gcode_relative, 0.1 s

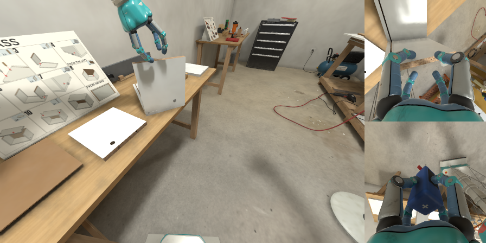R 474 -472 354, 1 0 -100, -58 81 0, 34, tips 0 -23 122, 24 0 122, 0 25 122, -24 0 122. L 588 104 227, 20 -37 -91, 93 -23 30, 53, tips 0 33 123, 33 0 123, 0 -33 123, -32 0 123. Base. Head 2 42. Camera 160 3 323, 74 3 -67, 3 -100 0

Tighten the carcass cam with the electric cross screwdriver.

T1 G91 G1 X0.0 Y0.0 Z0.0 A0.0 B0.0 C0.0 S19.7
T2 G91 G1 X2.0 Y-4.7 Z-9.6 A0.0 B0.0 C0.0 S47.6
T2 M100 (thumb) 0.0 -1.3 -0.1
T2 M100 (ring) 1.1 0.0 0.3
